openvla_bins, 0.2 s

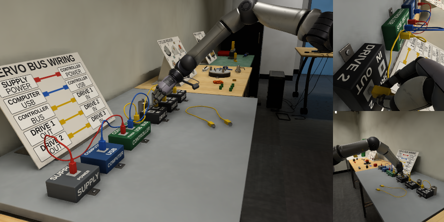R -39 -36 1144, -52 69 51, -46 28 -84, 1, tips 9 30 105, 13 50 106, 6 37 53, -8 36 47. Base. Camera 1209, 0 -95 -31

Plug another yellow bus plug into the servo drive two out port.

128 121 126 128 128 128 0 127 126 129 127 130 129 128 128 128 128 128 128 128 128 128
